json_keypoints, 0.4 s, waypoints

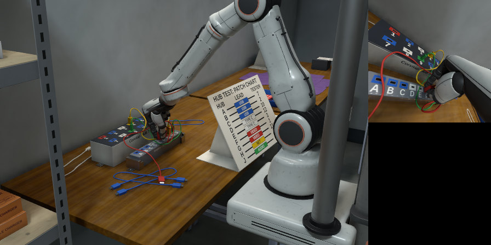R 647 -143 951, 4 -26 -97, 92 -36 13, 0, tips 10 54 175, 26 75 179, 9 64 89, -14 61 79, -31 59 72. Base. Camera -224 1035 1560, 50 -79 -36, -84 -54 1
{"arm": {"points": [642.8, -112.7, 1067.4, 638.0, -139.7, 950.2, 656.5, -146.9, 952.8], "thumb": [10.4, 54.1, 175.2], "index": [26.4, 75.4, 179.3], "middle": [9.3, 64.5, 88.9], "ring": [-14.2, 60.9, 79.5], "little": [-31.0, 59.2, 71.9]}, "base": [0.0, 0.0, 0.000]}

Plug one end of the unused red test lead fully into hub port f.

{"arm": {"points": [642.2, -113.5, 1064.6, 636.9, -140.3, 947.4, 655.4, -147.5, 949.9], "thumb": [21.8, 68.4, 172.2], "index": [25.6, 58.6, 173.0], "ring": [-14.3, 61.2, 79.0], "little": [-30.3, 58.8, 72.5]}, "base": [0.2, 0.1, 0.000]}
